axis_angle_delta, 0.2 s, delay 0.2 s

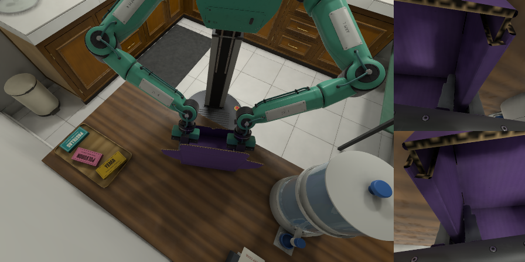R 627 -138 38, 51 -7 -86, -1 100 -8, 13. L 627 104 38, 51 6 -86, 1 100 8, 13. Base. Camera 910 -56 806, -46 -4 -89, -14 99 3

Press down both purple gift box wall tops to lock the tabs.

right position: 0.0 -0.2 -2.2; rotation: -0.93 0.35 -0.07 1.7; gripper: 0.9
left position: -0.1 0.2 -2.4; rotation: 0.99 0.16 0.04 2.2; gripper: 0.9
base: 0.0 0.0 0.0
